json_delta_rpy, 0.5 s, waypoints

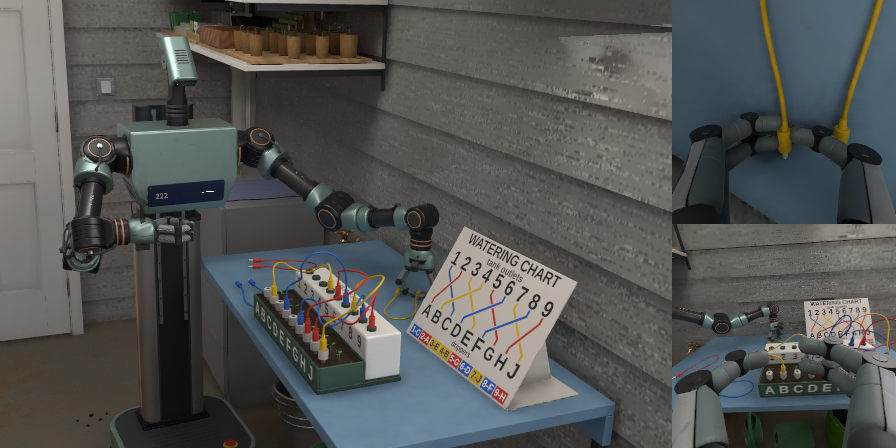R 615 -131 286, 8 100 0, 100 -8 0, 28, tips 0 -23 130, 12 22 130, -12 22 130. L 590 516 -1, 0 0 -100, -72 -69 0, 7, tips 0 13 129, 12 -9 130, -12 -11 130. Base. Camera 2406 -671 842, -85 44 -28, 45 89 2

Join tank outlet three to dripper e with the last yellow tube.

{"right": {"position": {"x": 0.1, "y": 0.1, "z": -0.1}, "thumb": {"thumb_x": 0.0, "thumb_y": 0.4, "thumb_z": 0.3}, "index": {"index_x": 0.0, "index_y": 0.6, "index_z": 0.3}, "middle": {"middle_x": 0.0, "middle_y": 0.6, "middle_z": 0.0}}, "left": {"position": {"x": -0.4, "y": -0.4, "z": 8.5}, "rotation": {"roll": -0.1, "pitch": 0.1, "yaw": 0.0}, "grip": 0.00, "thumb": {"thumb_x": 0.0, "thumb_y": -12.6, "thumb_z": -7.5}, "index": {"index_x": 0.0, "index_y": 10.3, "index_z": -5.8}, "middle": {"middle_x": 0.0, "middle_y": 11.3, "middle_z": -5.8}}, "base": {"forward": 0.0, "left": -0.1, "turn_left": 0.0}}
